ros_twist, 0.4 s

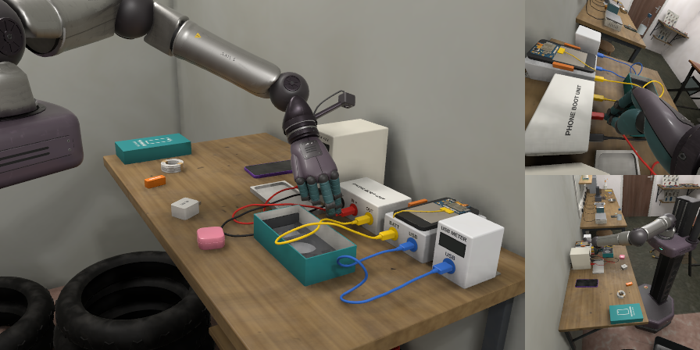R 495 -306 34, 17 -17 -97, -69 -72 1, 0, tips 14 47 123, 23 50 126, 6 56 125, -10 42 58, -22 41 53. Base. Camera -230 -729 408, 73 59 -35, 63 -78 0

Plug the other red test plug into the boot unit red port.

twist: {linear: {x: -0.008, y: -0.002, z: 0.011}, angular: {x: 0.00, y: 0.01, z: 0.00}}
gripper: {position: 0.096}
thumb: {thumb_x: 0.000, thumb_y: -0.125, thumb_z: -0.013}
index: {index_x: -0.007, index_y: 0.103, index_z: -0.020}
middle: {middle_x: 0.000, middle_y: 0.084, middle_z: -0.007}
ring: {ring_x: 0.000, ring_y: 0.000, ring_z: 0.007}
little: {little_x: -0.001, little_y: -0.001, little_z: 0.007}
cmd_vel: {linear: {x: 0.000, y: -0.001}, angular: {z: -0.006}}
